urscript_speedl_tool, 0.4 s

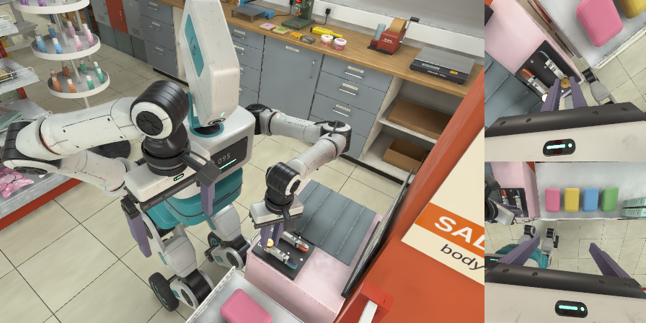R -94 478 338, 0 100 0, -72 0 -69, 128. L 120 739 482, -1 100 0, -95 0 -33, 23. Base. Camera 785, 4 67 74, 100 -6 0

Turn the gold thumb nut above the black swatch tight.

speedl(in_tool([0.000, 0.000, 0.000, 0.00, 0.00, 0.00]), a=5) # right
rq_move(0) # right
speedl(in_tool([-0.001, 0.000, 0.000, 0.00, 0.00, 1.13]), a=5) # left
rq_move(255) # left
set_base([0.000, 0.000, 0.000])
